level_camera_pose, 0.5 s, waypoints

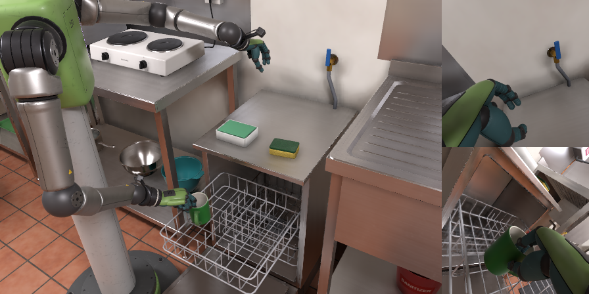R -181 955 1029, 37 92 10, 88 -38 28, 0, tips 15 41 124, 24 53 125, 8 56 124, -10 43 56, -22 42 51. L 124 558 1369, 33 94 6, -42 20 -88, 35, tips 15 -22 124, 23 -71 125, 6 -72 125, -10 -40 66, -22 -39 60. Camera 1361, -4 56 83, 100 7 0
R455739507537592510588462528000t500500500i500500500m500500500r500500500l500500500 L531639592533594506458520412035t500500500i500500500m500500500r500500500l500500500

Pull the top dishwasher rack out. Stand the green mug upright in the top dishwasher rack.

R455752507537592510588461528000t514536480i495480490m496482488
